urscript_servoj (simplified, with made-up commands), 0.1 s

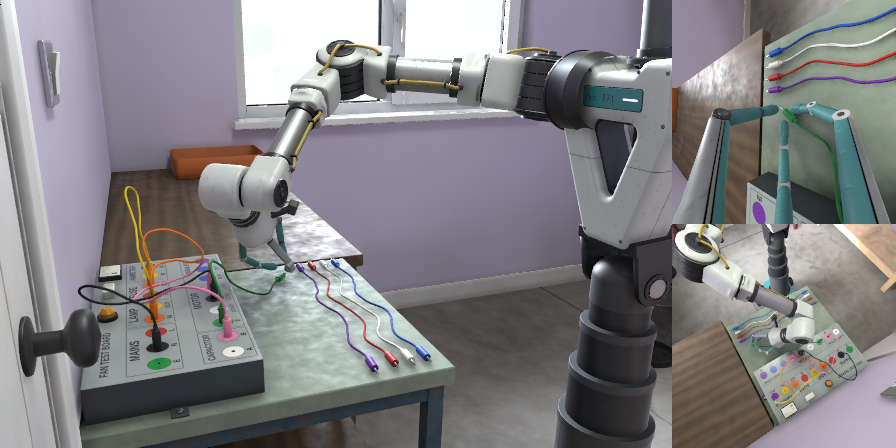R joints 103 38 -127 93 96 -104 -1, 504 -408 46, -44 -56 -71, 43 56 -71, 20, tips 0 -16 199, 14 8 200, -15 8 200. Torso joints 314. Base. Camera 767 720 474, -31 -91 -29, -95 32 -1
servoj([1.8020, 0.6609, -2.2219, 1.6273, 1.6713, -1.8084, -0.0167])
rq_move(225)
set_thumb([0.000, -0.016, 0.199])
set_index([0.014, 0.008, 0.200])
set_middle([-0.015, 0.008, 0.200])
set_torso([0.314])
set_base([0.000, 0.000, 0.0000])

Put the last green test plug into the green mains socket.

servoj([1.7412, 0.5884, -2.2387, 1.5252, 1.6622, -1.8283, -0.0446])
set_thumb([0.000, -0.017, 0.200])
set_base([0.000, 0.000, 0.0001])
